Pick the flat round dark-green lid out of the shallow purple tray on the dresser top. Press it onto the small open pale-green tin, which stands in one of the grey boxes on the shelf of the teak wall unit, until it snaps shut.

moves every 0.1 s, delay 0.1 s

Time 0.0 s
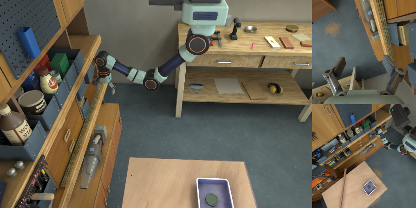C543 R422726522494600497409495540096e496694509

hold
R500500490500499501500
R501500475499498504500
R503500457499498506500
R505500445498497507500
R507499437497497508500
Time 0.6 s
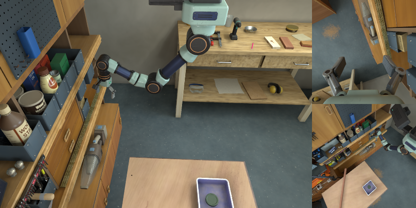C543 R423726509488599497408490538096e499697504

R510499435496496508500
R513498436495496508500
R515498438494496507500
R518497439493496506500
R520497438492496506500
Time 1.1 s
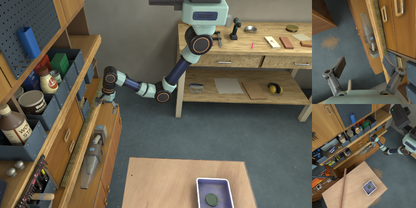C543 R430725473474596487408479533096e512705491

R523496438491496506500
R525496439491496505500
R527495440491496504500
R529495442491495504469
R532495445490495503500
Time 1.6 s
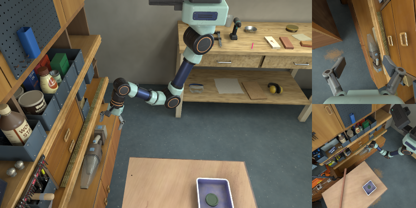C543 R442722444467590473408475530096e521709485

R535494444489495502500
R536493446489495501500
R537493447489495501500
R541493449489495500500
R543492451489495500500
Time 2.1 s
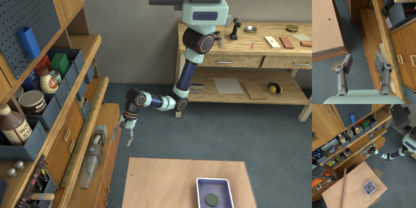C543 R463719413467582453406477526065e532711481

R544492453488494499500
R547491453488494498500
R548490456488494496500
R549490459488493496500
R550490462488493495500
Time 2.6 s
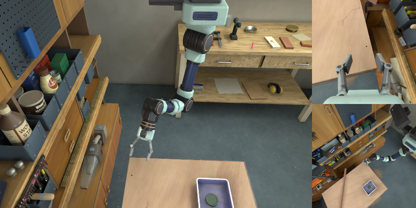C543 R487714389475571435403485520065e540712480

R553489463489493494500
R551489466489493494500
R545490473491494494500
R536493481493495495500
R526494486494496496500
